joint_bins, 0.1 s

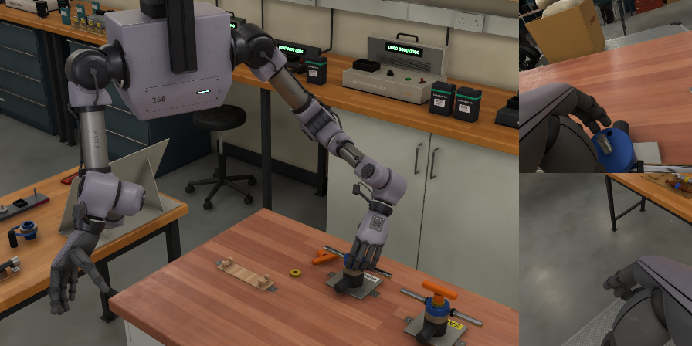R joints 12 6 115 -21 -106 128, 490 -385 1209, 69 5 -73, -42 -78 -45, 96, tips 15 -12 123, 26 105 124, 5 106 125, -16 106 122, -40 102 103. L joints -8 39 97 75 -69 -41, 372 361 1011, -20 -21 -96, -73 68 0, 65, tips 15 -7 125, 24 -87 126, 5 -88 126, -14 -82 122, -35 -82 109. Torso joints 716. Base. Camera 1637 -525 2024, -81 39 -44, 44 90 -2

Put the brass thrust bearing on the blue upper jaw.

128 128 128 128 128 128 255 128 128 128 128 128 128 128 128 128 128 128 128 128 128 128 127 131 132 129 128 132 169 128 127 128 128 129 128 128 128 128 128 128 128 128 128 128 128 128 128 128
